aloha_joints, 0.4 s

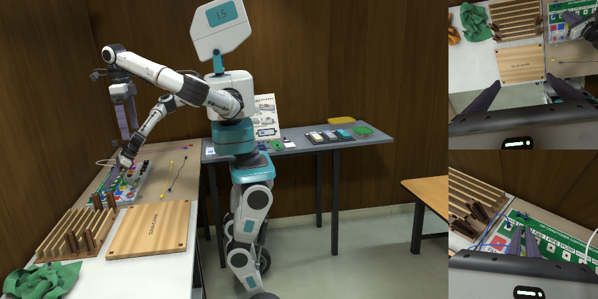R joints 82 -2 -109 64 45 -47 73, 649 103 866, 66 23 -72, 34 -94 0, 11. L joints 137 62 -108 91 -67 113 -149, 410 379 1189, 0 0 -100, 0 -100 0, 128. Torso joints 382. Base. Camera 100 1493 1481, -1 -94 -34, -99 5 -10
[2.389, 1.075, -1.881, 1.597, -1.170, 1.974, -2.596, 1.00, 1.424, -0.037, -1.897, 1.122, 0.784, -0.819, 1.277, 0.08, 0.382, 0.000, 0.000, 0.000]

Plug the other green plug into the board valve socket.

[2.389, 1.075, -1.881, 1.597, -1.170, 1.974, -2.596, 1.00, 1.394, -0.046, -1.904, 1.097, 0.759, -0.803, 1.285, 0.05, 0.382, 0.000, 0.000, 0.000]
